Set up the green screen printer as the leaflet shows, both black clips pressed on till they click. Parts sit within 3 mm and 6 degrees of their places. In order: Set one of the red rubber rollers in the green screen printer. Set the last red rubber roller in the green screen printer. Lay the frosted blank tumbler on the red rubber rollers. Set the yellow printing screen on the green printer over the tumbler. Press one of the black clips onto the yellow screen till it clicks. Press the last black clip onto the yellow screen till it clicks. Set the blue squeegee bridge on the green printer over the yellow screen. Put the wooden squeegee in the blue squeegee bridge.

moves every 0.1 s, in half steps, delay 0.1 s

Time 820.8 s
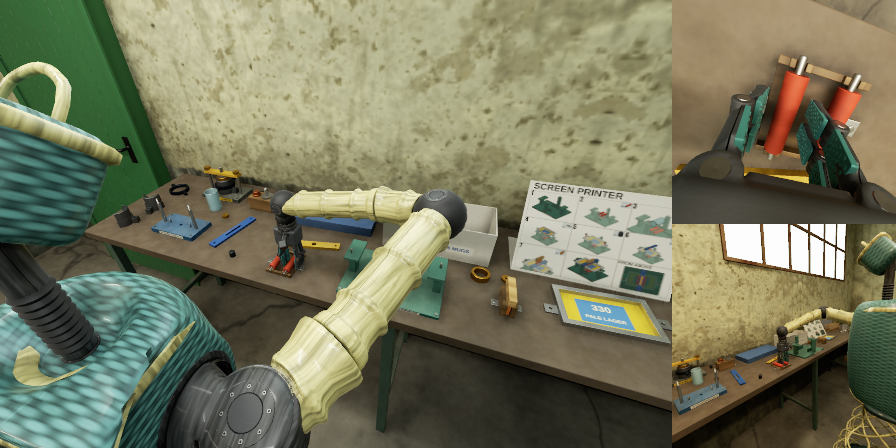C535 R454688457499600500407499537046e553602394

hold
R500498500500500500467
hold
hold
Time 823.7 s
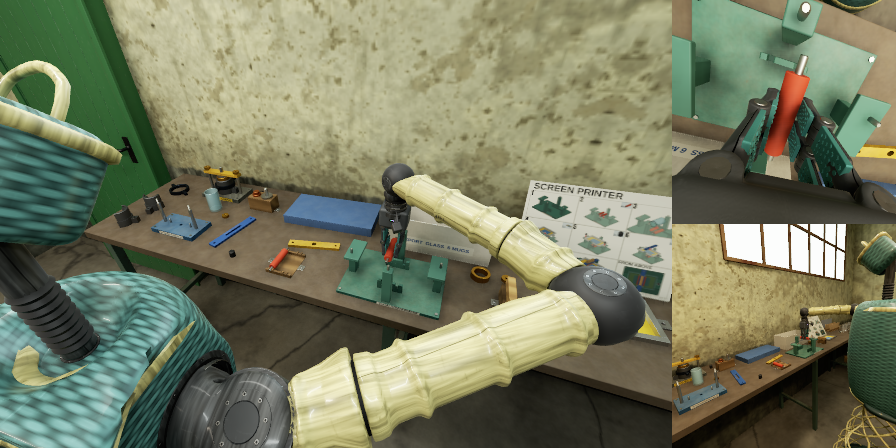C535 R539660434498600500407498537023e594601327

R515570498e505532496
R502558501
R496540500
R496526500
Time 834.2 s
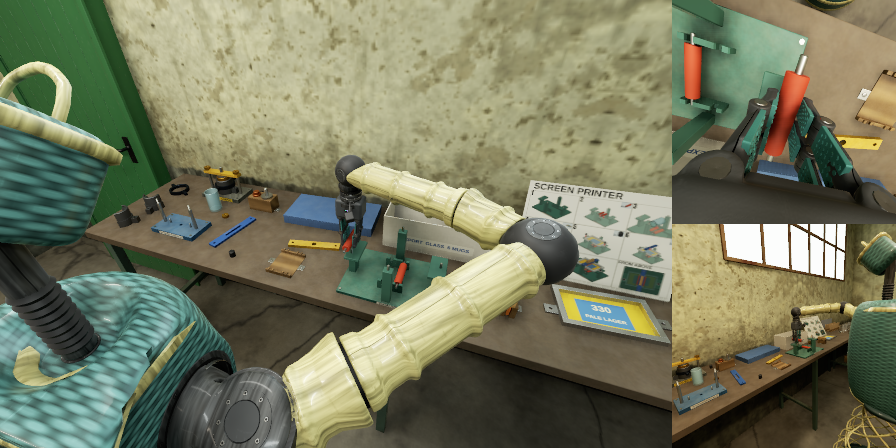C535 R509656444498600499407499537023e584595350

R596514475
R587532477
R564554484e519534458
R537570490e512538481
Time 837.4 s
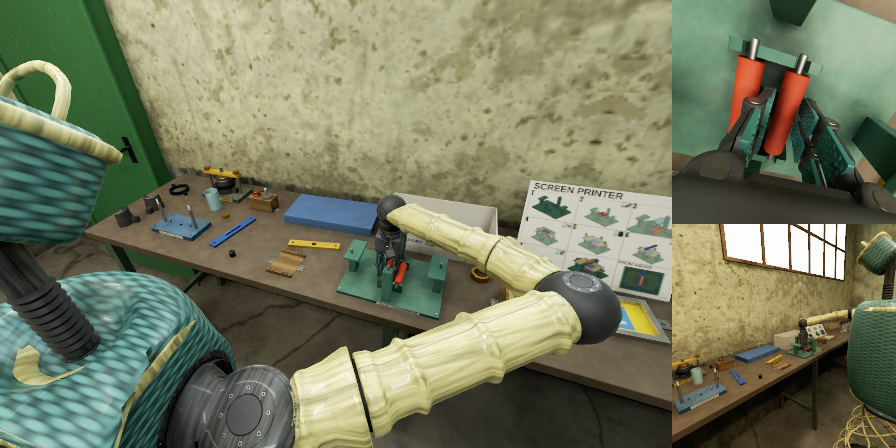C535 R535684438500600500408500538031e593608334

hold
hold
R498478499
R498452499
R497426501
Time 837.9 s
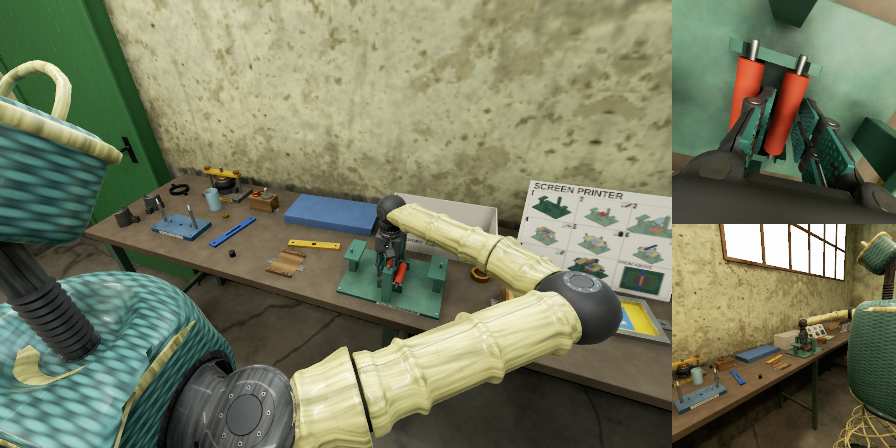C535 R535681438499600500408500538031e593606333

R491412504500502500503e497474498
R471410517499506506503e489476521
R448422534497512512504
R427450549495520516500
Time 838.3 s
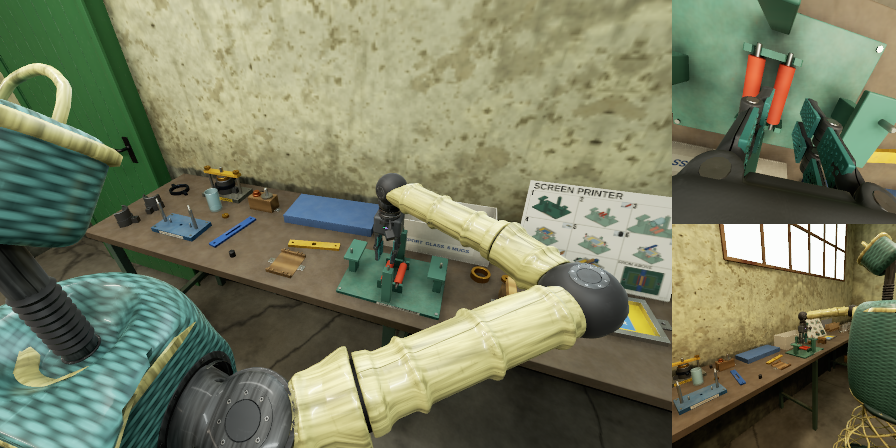C535 R531662440496600499409497541035e591600337

R411480556493524519503
R406496560493524522500
R406500560495524523500
R406500560495526523503e468512570
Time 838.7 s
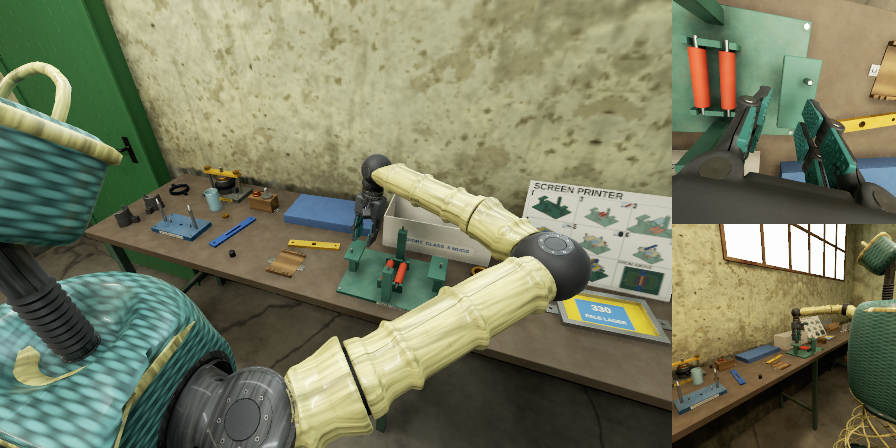C535 R514658451483599497417488555038e586598349

R404500560495526523505
R404502560496524521500
R405500561496524521503
R406500560495526523500
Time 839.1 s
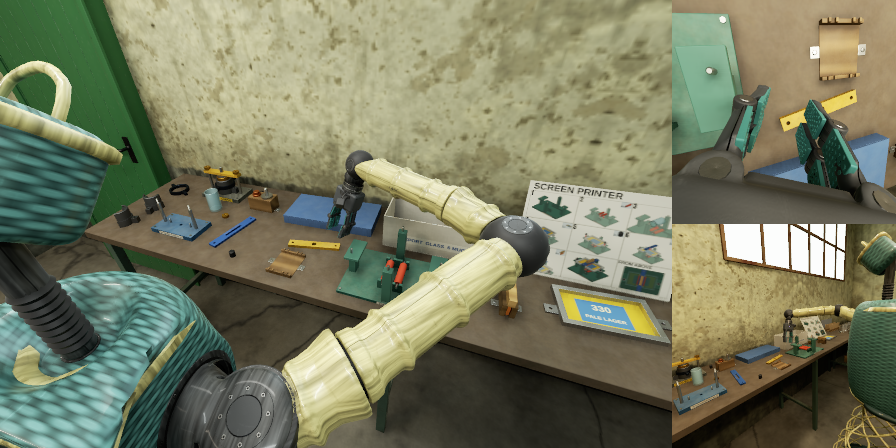C535 R494658464467594497432478570043e578600365

R406500560495526523500
R406502560495526523500
R405500561495526523505
R405500561496526521500
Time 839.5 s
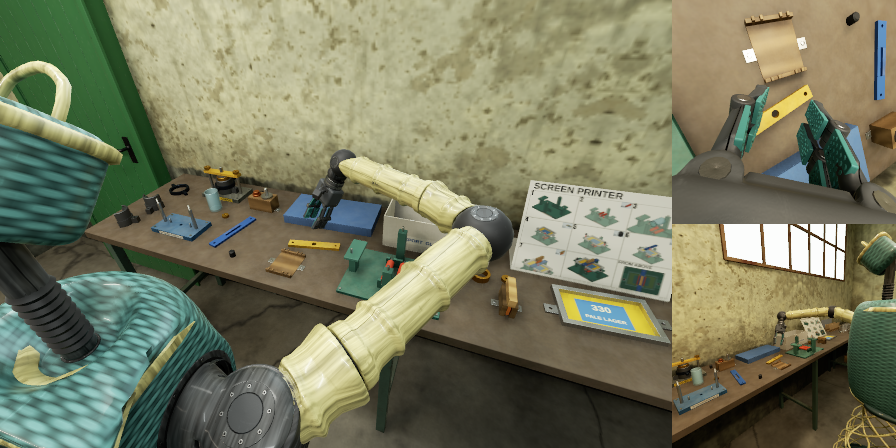C535 R470657479450587501453472584049e567604381

R405500561496526521500
R407500562495526523503
R407502562495526523505
R407500562498526522500
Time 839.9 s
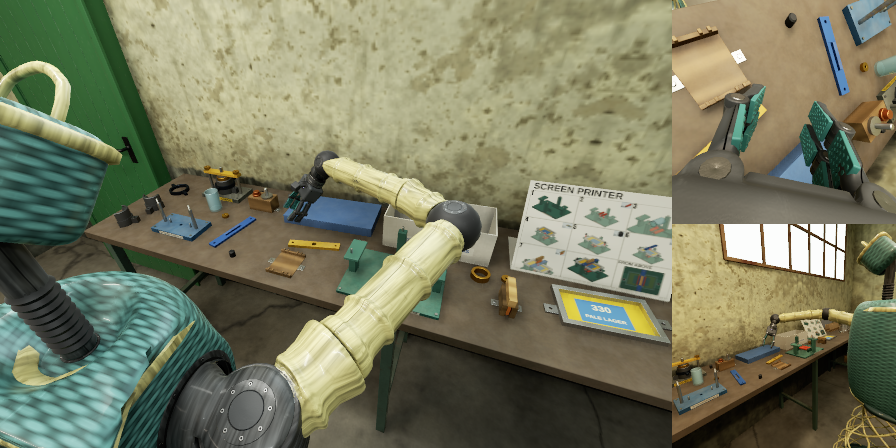C535 R450657493438578508475470592056e556608393

R406500560498526522503
R406500560495526523500
R405500561495526523500
R407500562496526521500
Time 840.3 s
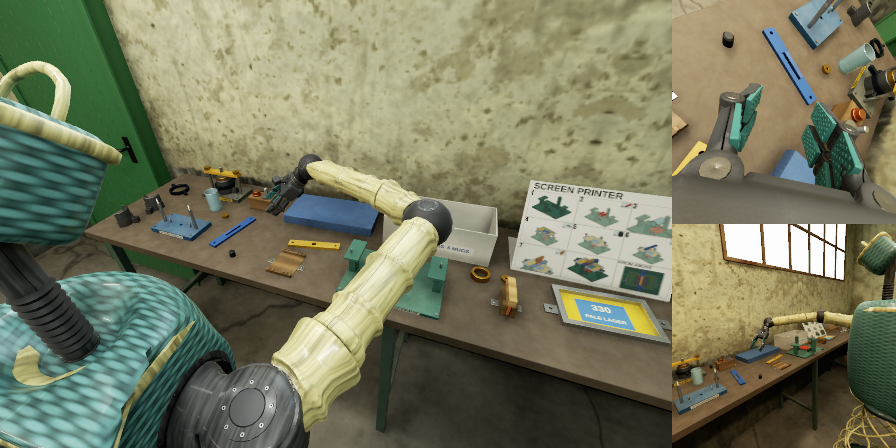C535 R432657505429569517495472596059e547612401

R407500562496526521505
R408500561495526523500
R409502563495528523500e435514537
R409500563496528521503e426504539
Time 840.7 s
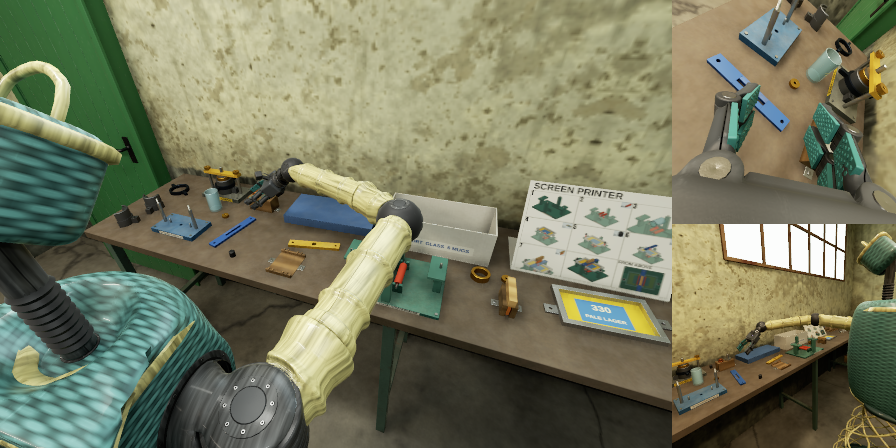C535 R408656520423556529520478596064e529617413

R408500561496526521505e422508539
R408500561496526521500e420506535
R410500562496528521503
R407504562496528521500
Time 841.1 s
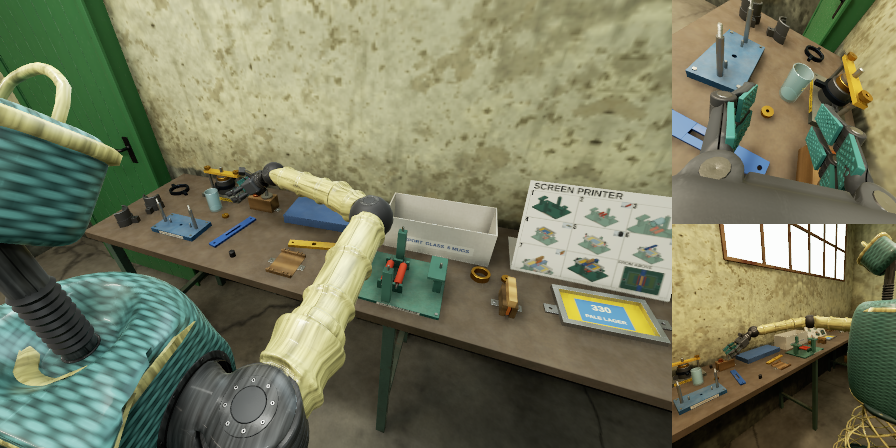C535 R388656534421545542541487590071e511619420

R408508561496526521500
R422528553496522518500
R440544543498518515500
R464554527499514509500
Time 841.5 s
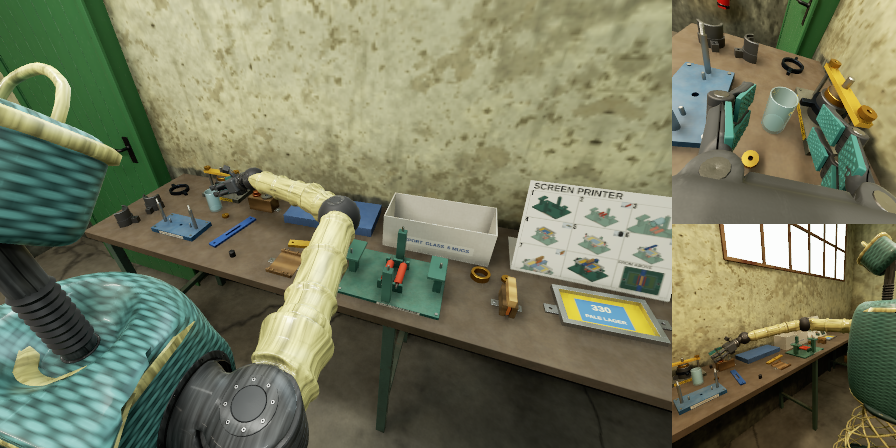C535 R371659545423537552555497583072e495622425

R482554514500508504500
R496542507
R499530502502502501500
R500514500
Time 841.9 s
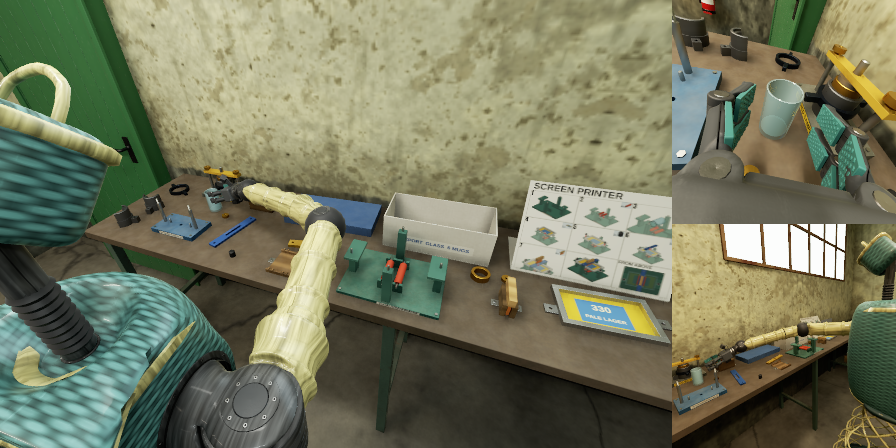C535 R366669549425534557560500580072e487631426

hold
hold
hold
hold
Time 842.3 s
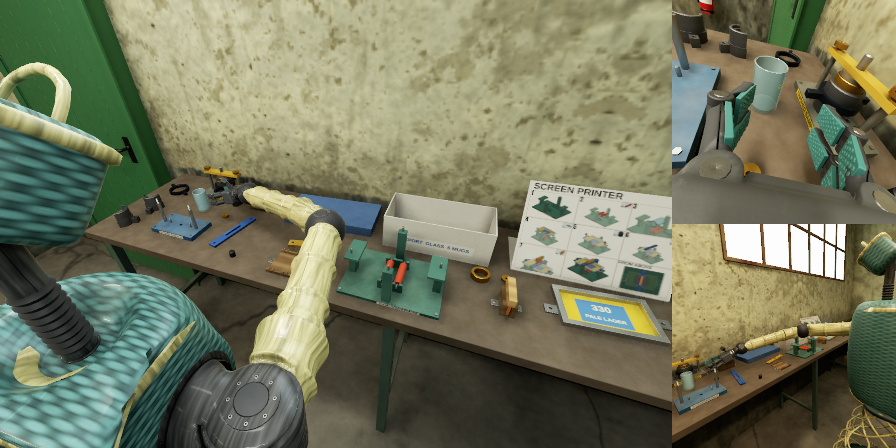C535 R366671549425533557561500579072e487632426

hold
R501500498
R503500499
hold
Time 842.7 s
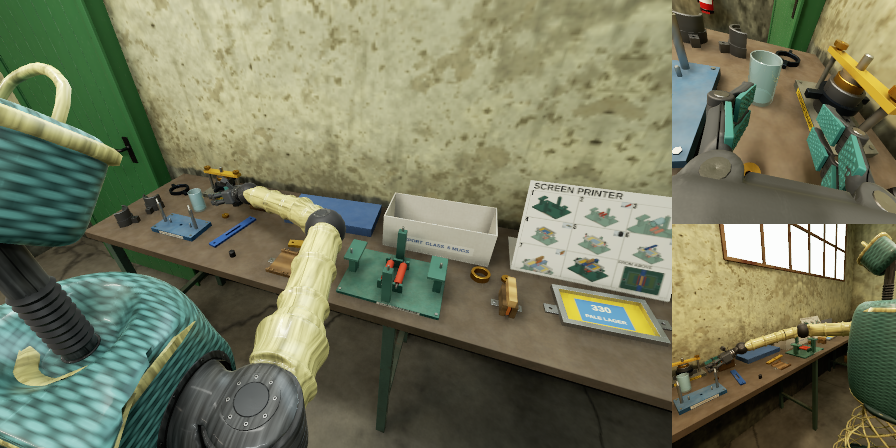C535 R366671549425533557561500579072e487632426

hold
hold
R478500498500504500500e478466505
R455500496500510500500e454434509
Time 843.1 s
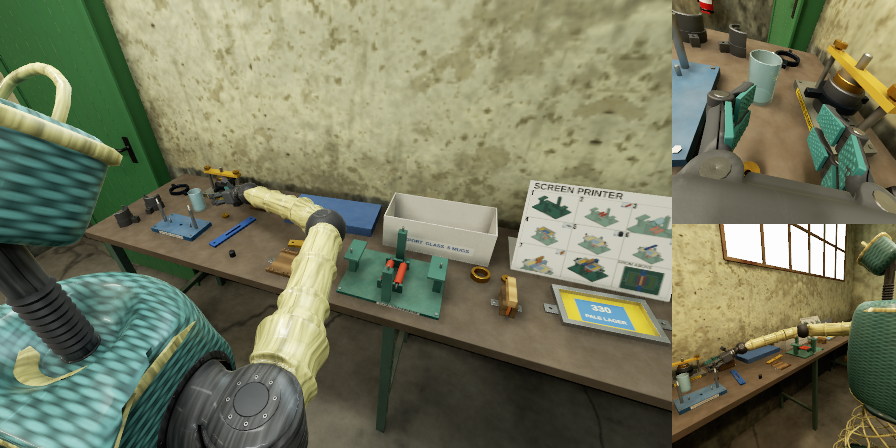C535 R365671549426533558562500579072e486630426

R433500494498514499500
R426504494498516499500
R436500498499516497500
R449500499499514497500
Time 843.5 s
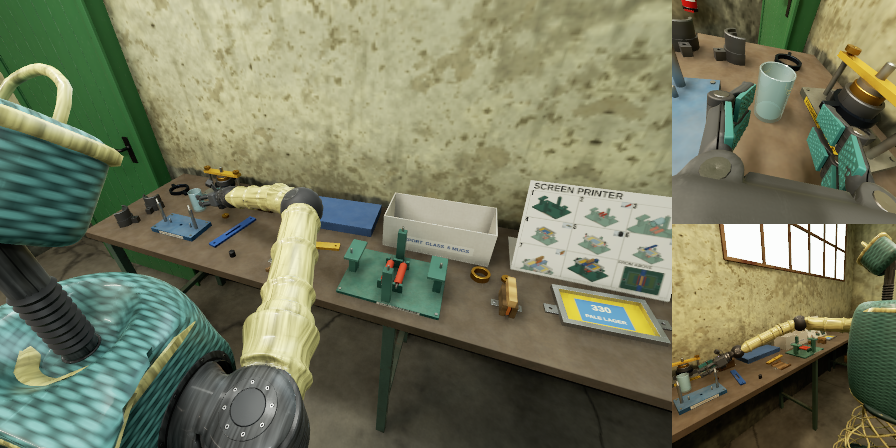C535 R351672547431533565568500573072e472615427

R464498501501510498500
R477500500501506498500
R488500500498504499500
hold
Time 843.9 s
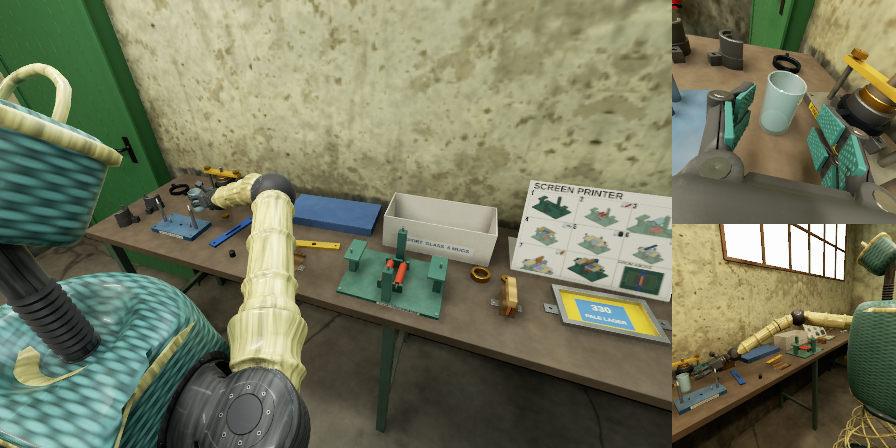C535 R344671547435533569573500569072e455603425

hold
hold
hold
hold
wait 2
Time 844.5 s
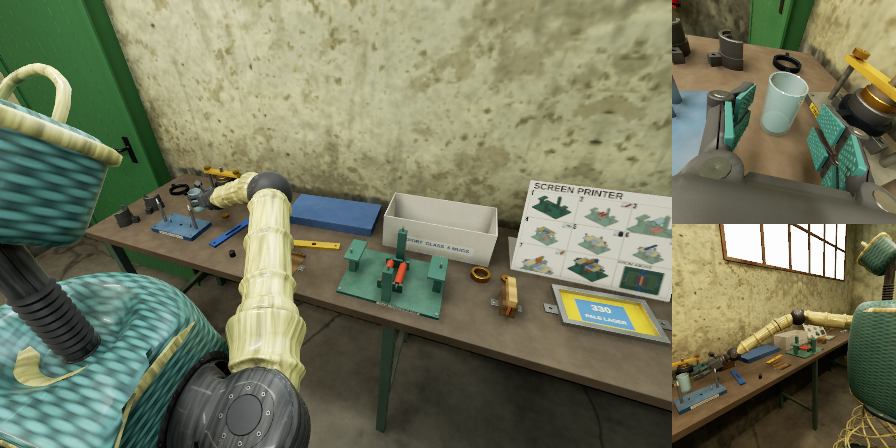C535 R344671547436534569573500568072e453602425

hold
R485510512502500501500
R474520526
R471524531502500501500
R474518531
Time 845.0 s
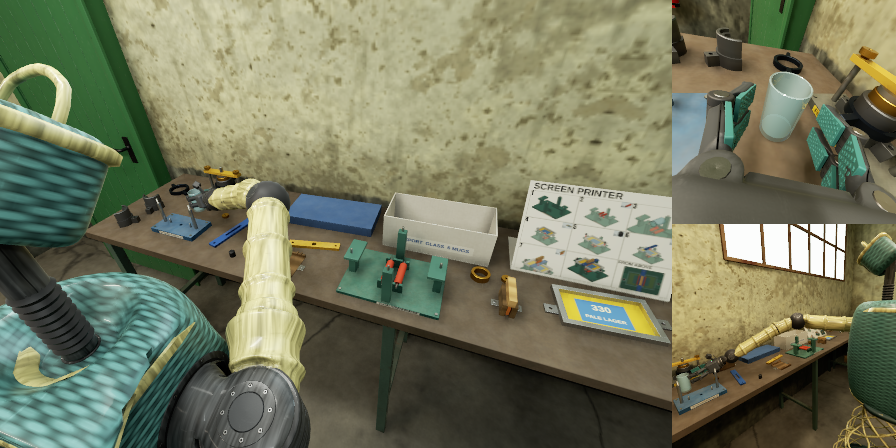C535 R340674551436533569573500568072e451609426

R479512522
R488506511
hold
hold
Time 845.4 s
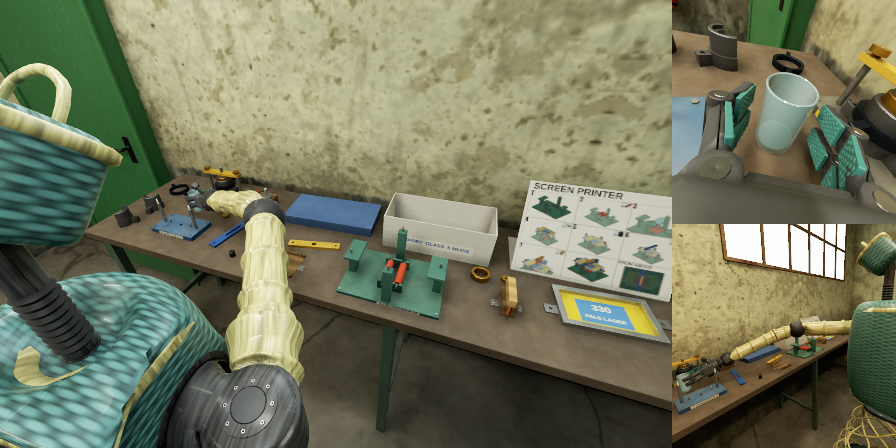C535 R336677555436533569573500568072e446622426

hold
hold
R502500501
R508498503 B500500502
R516498505500502500500 B500500507
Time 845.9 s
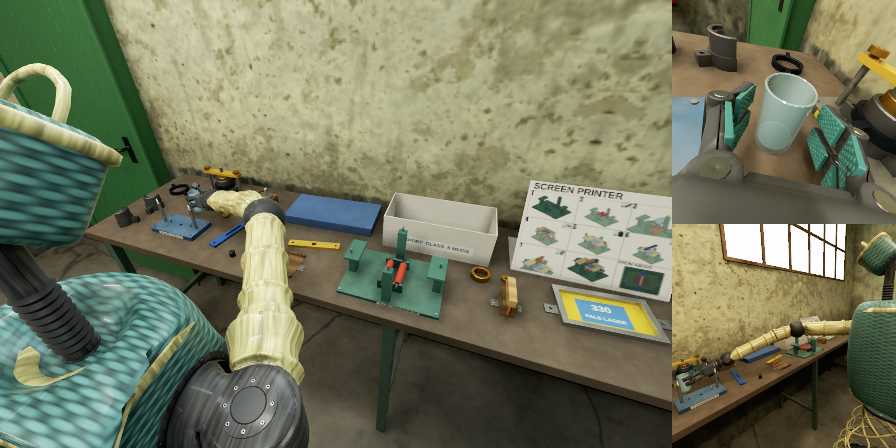C535 R337676555436532569573499568072e446622426

R518500504 B500500511
R522500507501504498500 B500500515
R534500509 B500500518
R540500511500504500500 B500500519
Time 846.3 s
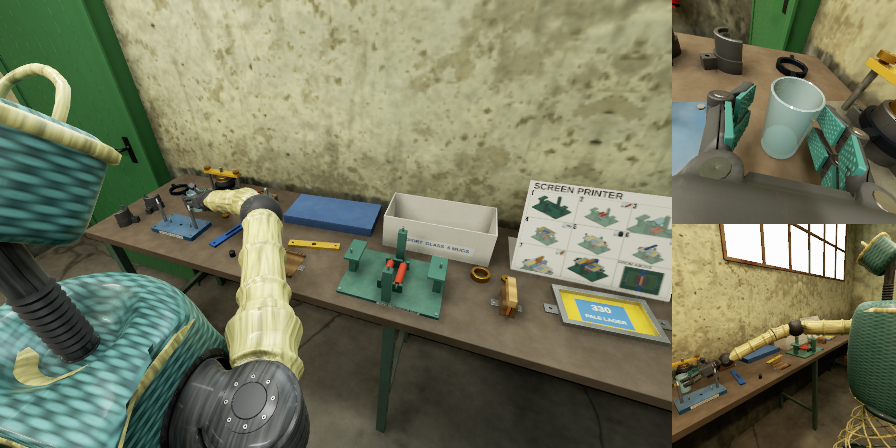C535 R332676554435532569572499569072e444619427

R552502516500506500500 B500500519
R558498517500506500500 B500500519
R556498516500506500500 B500500517
R554500515500506500500e530480505 B500500514
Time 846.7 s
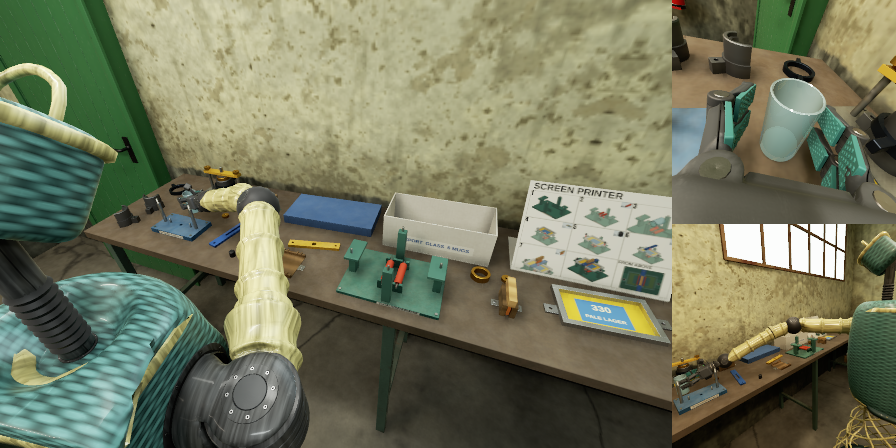C535 R328676553433532567571499571072e442614430

R552500516500506500500e531482503 B500500510
R544500513498506499500e521484504 B500500506
R536500511498504499500e516484501
R531498510500504500500e513486501
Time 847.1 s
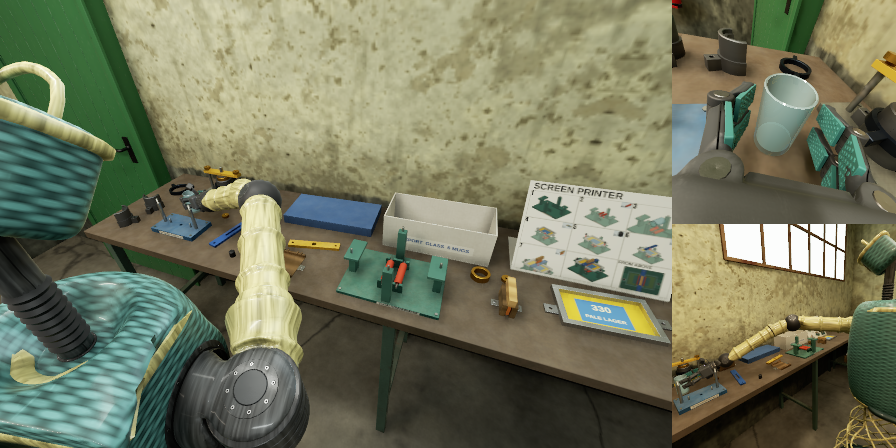C535 R333676554435533569572499569072e444610432

R524498508
R514500504
hold
hold
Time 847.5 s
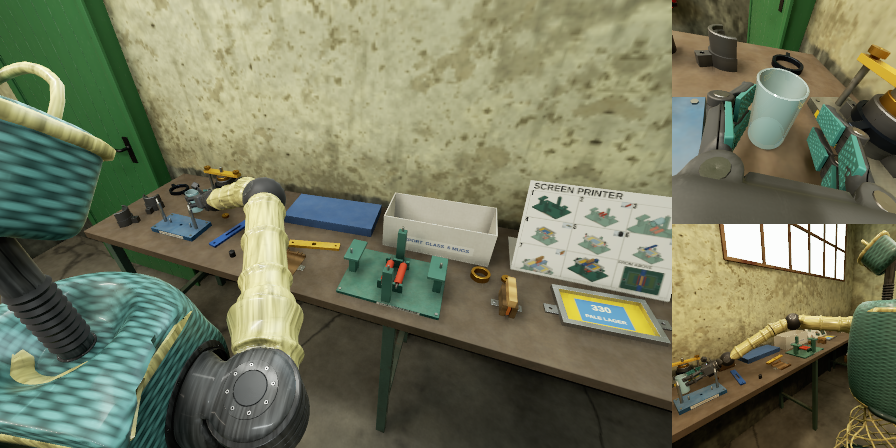C535 R337676555436532569573499568072e447609432

hold
R490500496
R479500496499500502500
R474504505
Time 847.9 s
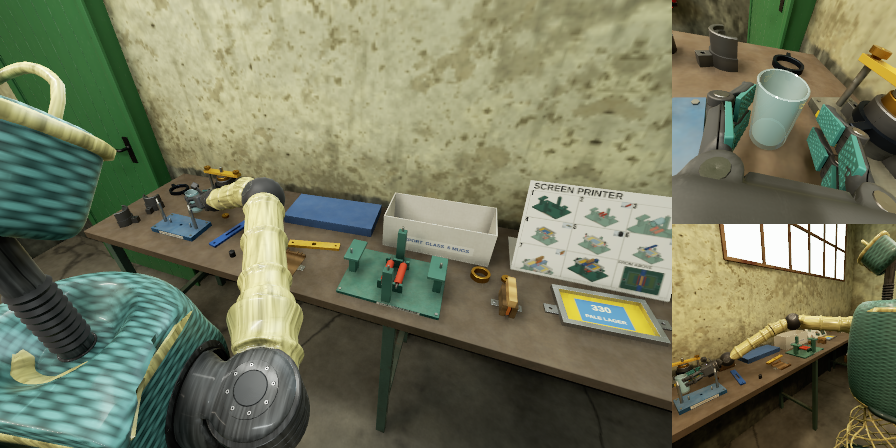C535 R335676555435532569573500568072e445610432

R477508514
R484506518
R489506514
hold
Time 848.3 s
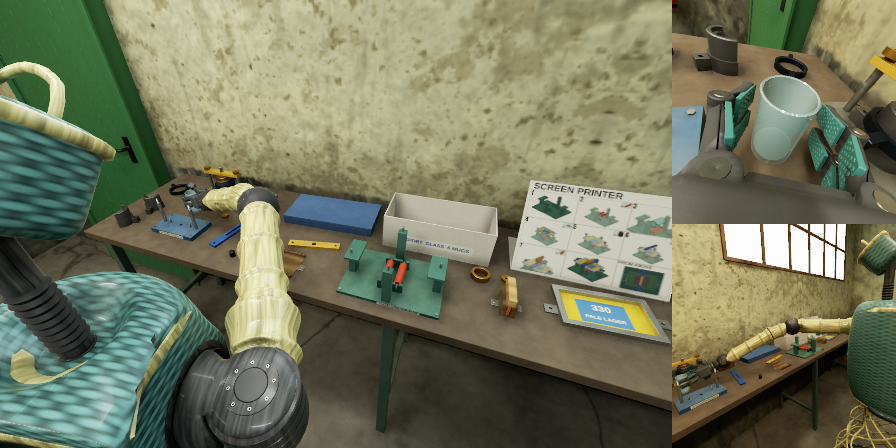C535 R331678558435532569573500568072e442616432

R497500501500500500500
hold
R500500500500500500480
R500500500
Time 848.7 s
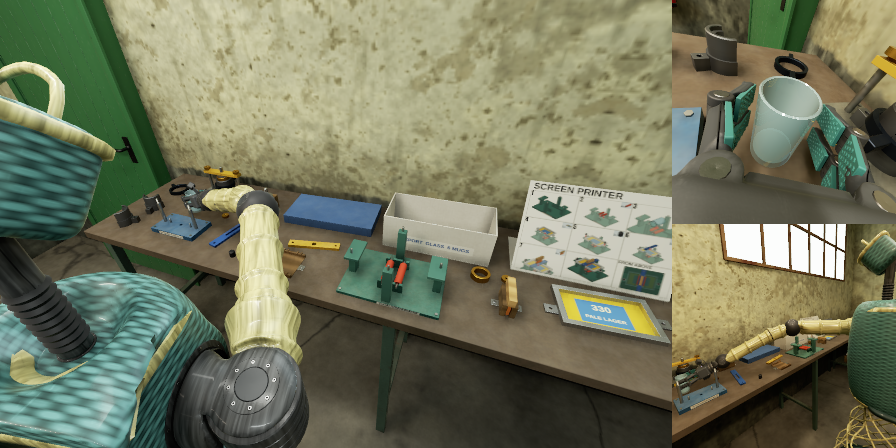C535 R330678558435533569573500568072e441619432

hold
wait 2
R501500498500500500494
hold
hold
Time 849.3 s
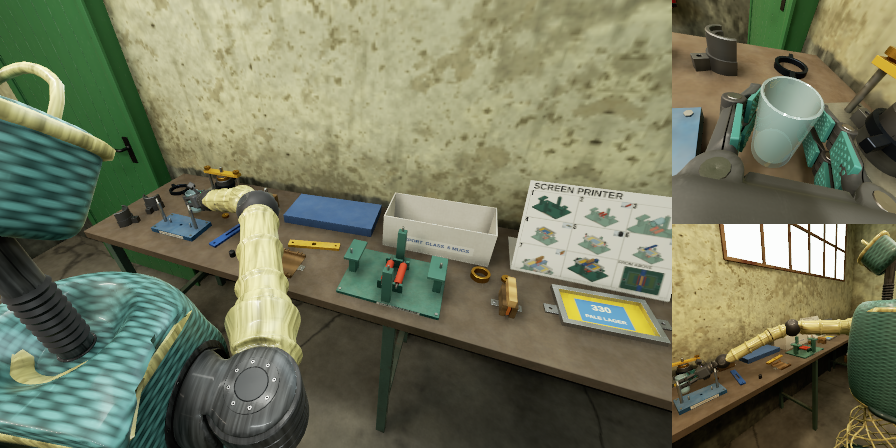C535 R330678558435533569573500568057e441619432

hold
R500478500
R501452498
R509424494499498497500
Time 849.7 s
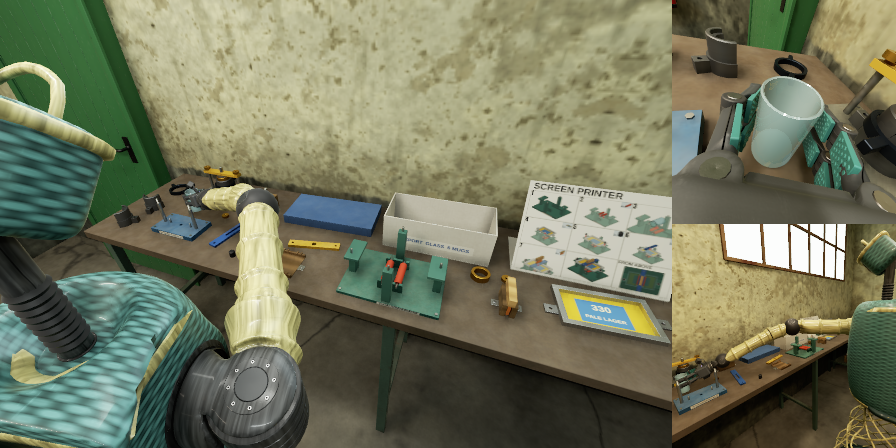C535 R330674558435532569573500568057e441614432

R521412485501496494500
R547422470503490488500
R571444457503484483500
R588468446504480479500
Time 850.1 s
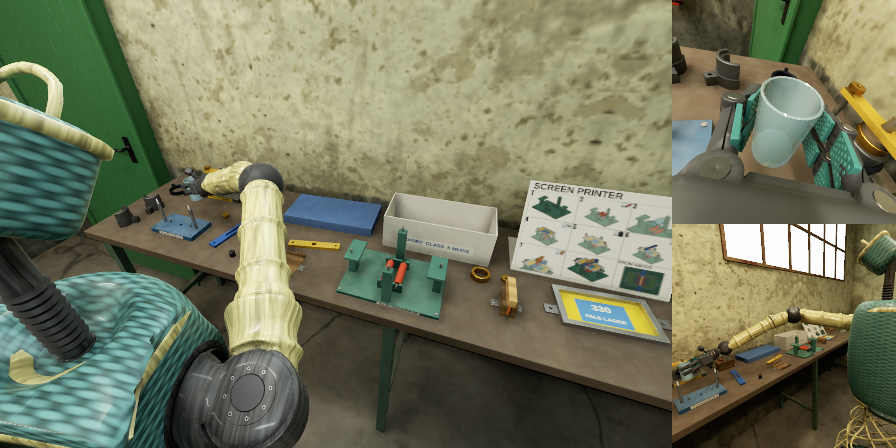C535 R340658552434537566568493573057e453594431

R592486442503480476500
R592496439503478476500
R594498440503478476500
R597496443505478477500
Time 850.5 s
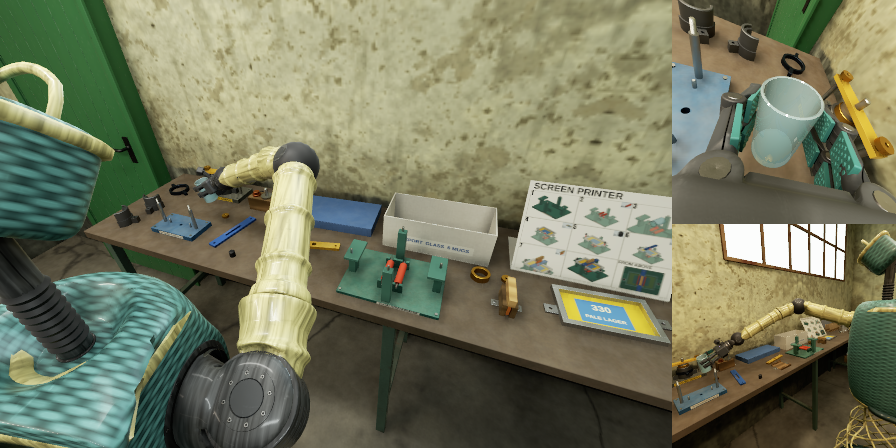C535 R360657540433547557554479581057e479583428

R595496441503478476500
R594498440503478476500e614496476
R595498441503478476500e607496472
R595498441503478476500e603496467
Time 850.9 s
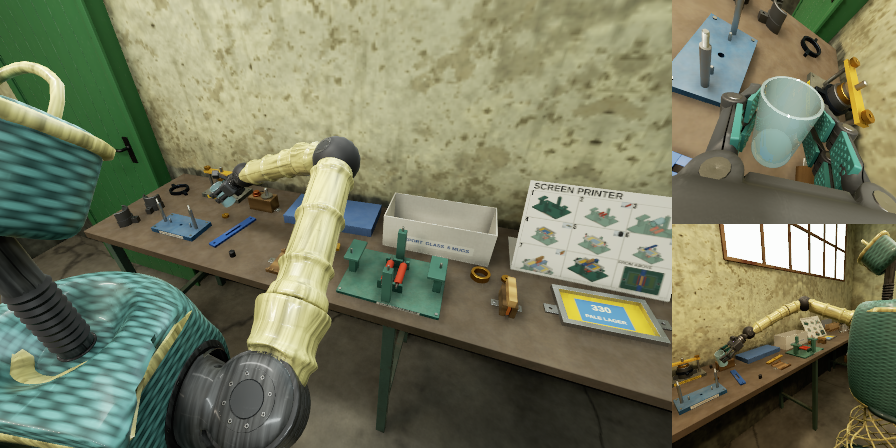C535 R379656528434556549539469587057e497581424

R595496441505478477500
R595498441505480477500
R595500441503480476500
R595498441503478476500e581494456
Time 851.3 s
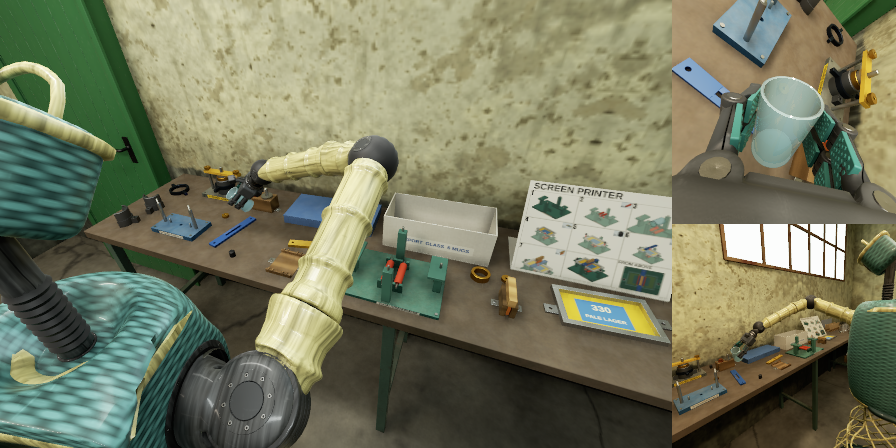C535 R400656515438566542520461590057e518578416

R595498441503478476500
R595498441503480476500
R597498443504480474500
R597498443504478474500
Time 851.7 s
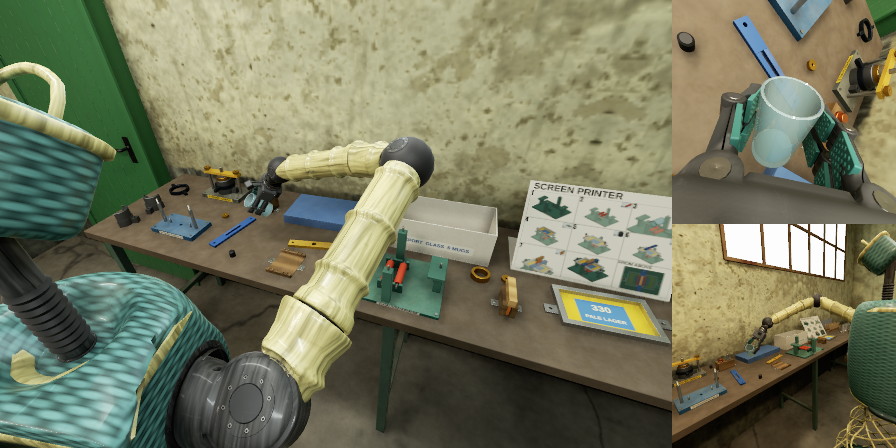C535 R421656503444575535499457590057e535576406

R597500443501478475500e562488446
R597498443501480475500e554480444
R595498441504480474500e547472440
R595498441504480474500e546472437
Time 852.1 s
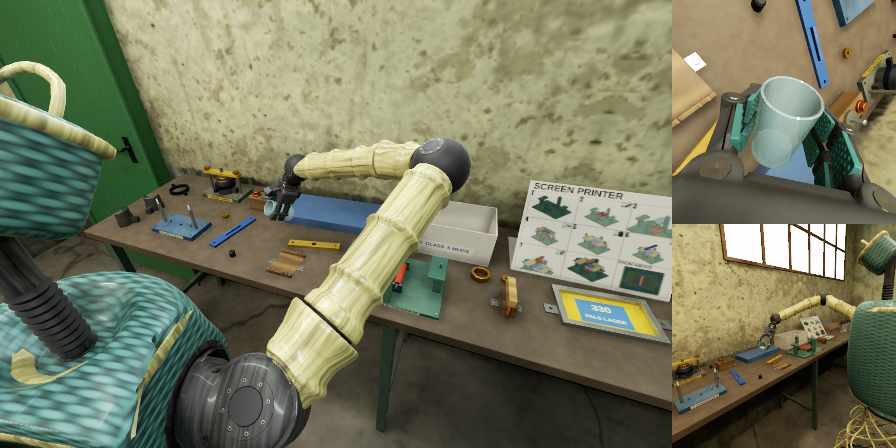C535 R442655490454584530477456587057e549572393

R597498443503480476500e548484438
R597498443503480476500
R597500443504480474500
R596496444502480473500
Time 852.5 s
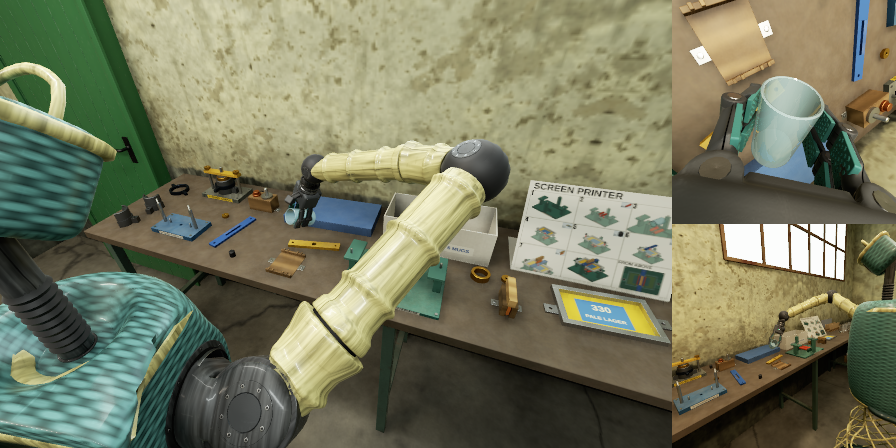C535 R463655477465590527457459580057e560569379

R596496444501480475500
R594498443503480476500
R597498443504478474500
R597498443504480474500
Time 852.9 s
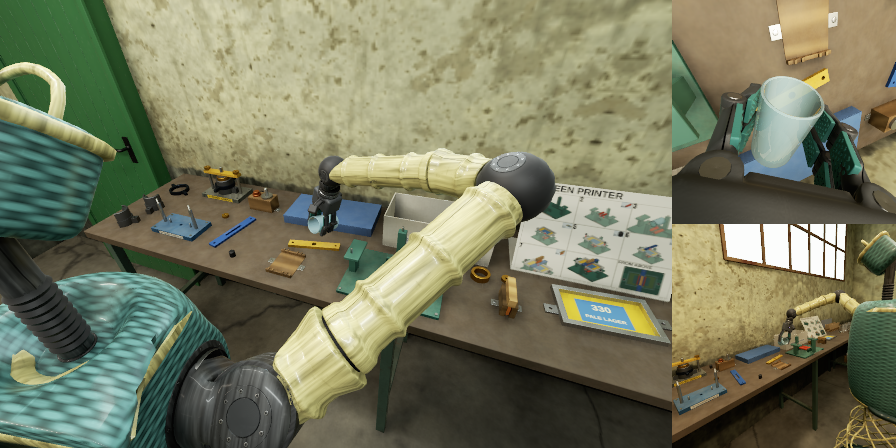C535 R484655464478594526438466571057e571569363

R597498443504480474500
R596498444502480473500
R596498444502480473500
R596496444504480474500
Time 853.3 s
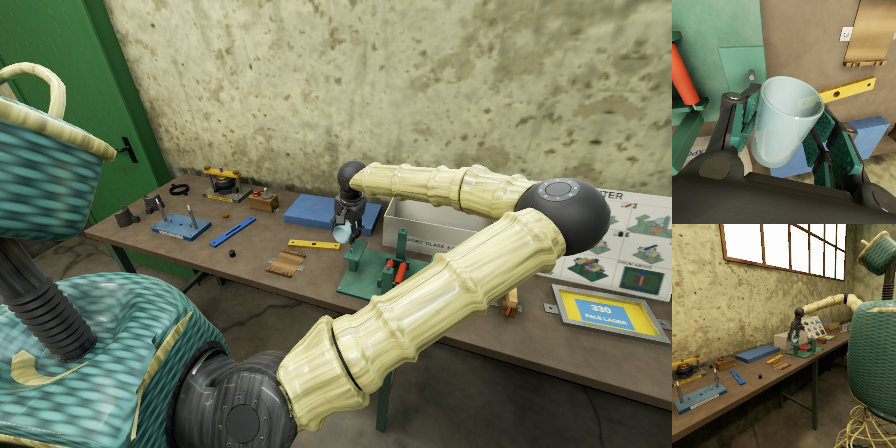C535 R508654450494596527421479558057e583573341

R597496443503480476500
R597500443503482476500
R593506445504482474500
R581524454503484476500
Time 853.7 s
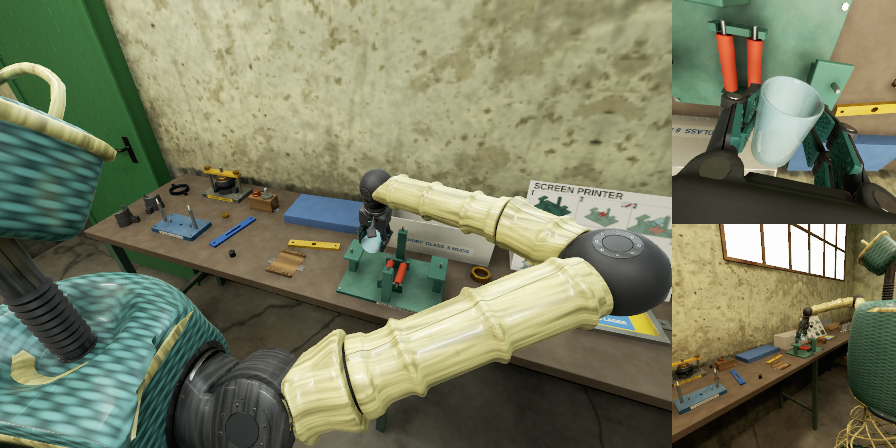C535 R526654439504595530412489547057e590581326

R564544465502486482500
R540554478500492488500
R521552489500496493500
R505540496
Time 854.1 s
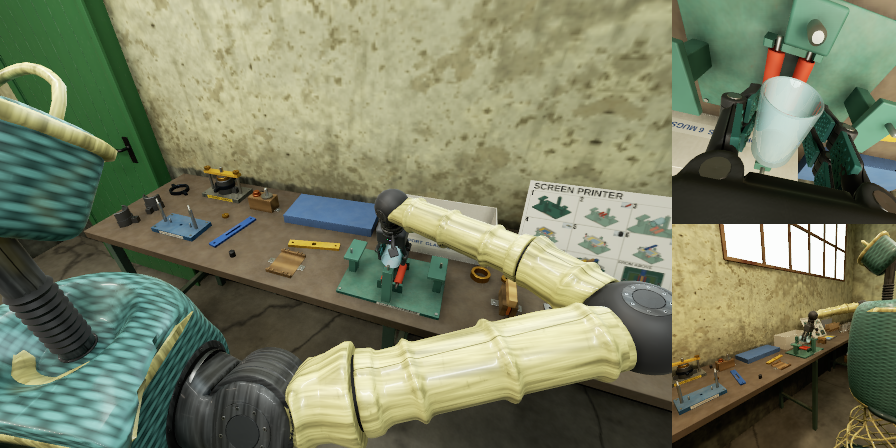C535 R539665432512594531408499538057e595594313

R499528497
hold
hold
hold
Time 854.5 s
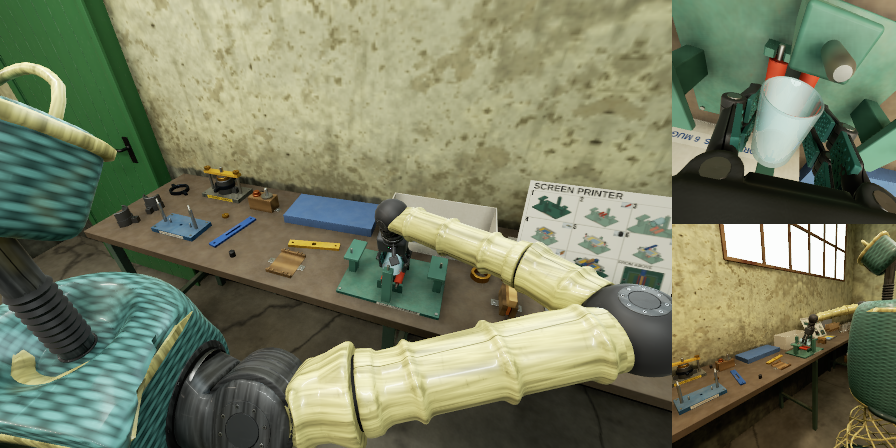C535 R539669432513594531408500538057e595595313

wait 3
R499498502
hold
R497498501
hold
